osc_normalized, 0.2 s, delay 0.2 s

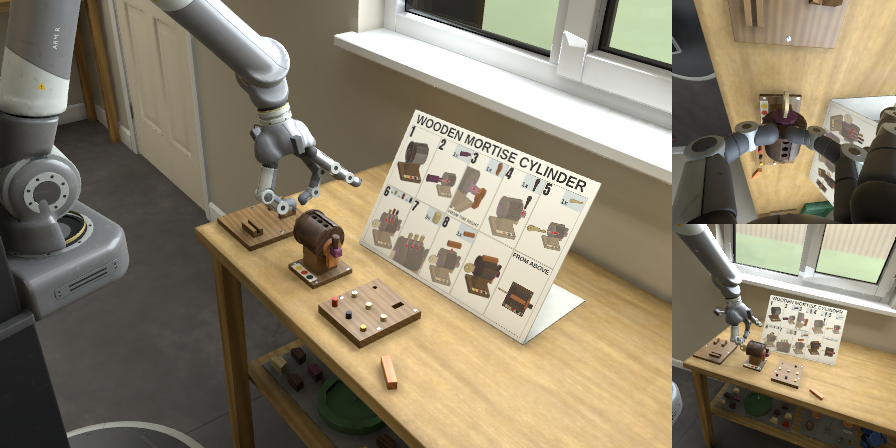R 471 -194 926, 7 -24 -97, 97 -20 12, 7, tips 0 -19 156, 30 123 159, 0 11 157, -30 120 161. Camera -364 -1014 1597, 64 56 -52, 66 -75 0

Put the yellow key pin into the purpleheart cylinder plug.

[-0.112, -0.261, -0.044, 0.057, 0.006, 0.003, 0.83, 0.000, 0.000, 0.000, 0.000, 0.000, 0.000, 0.000, 0.000, 0.000, 0.000, 0.000, 0.000]
